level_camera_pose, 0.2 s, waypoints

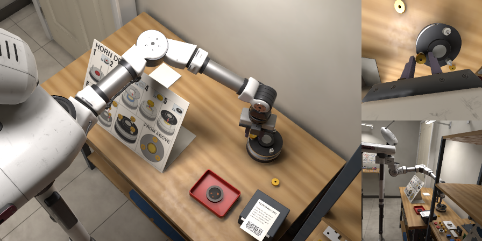R 230 1303 737, 0 100 1, 96 0 -27, 34. Base. Camera 2195, -1 85 52, 100 1 0
R558826434500600501596500473034 B500500500

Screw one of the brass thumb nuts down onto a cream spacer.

R558826434500600502598500519021
